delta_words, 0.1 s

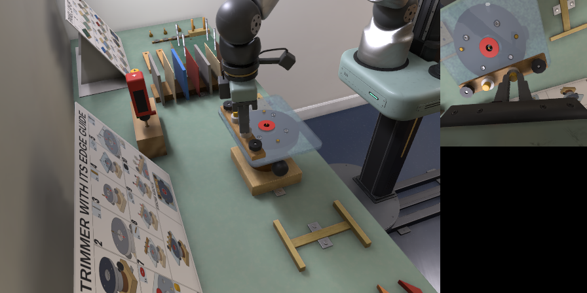R 29 456 592, 4 100 0, 5 0 -100, 14. Base. Camera 641, -3 66 75, 100 5 0

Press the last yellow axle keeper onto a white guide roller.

R down 15 tipaway 0 close 14 B500500500
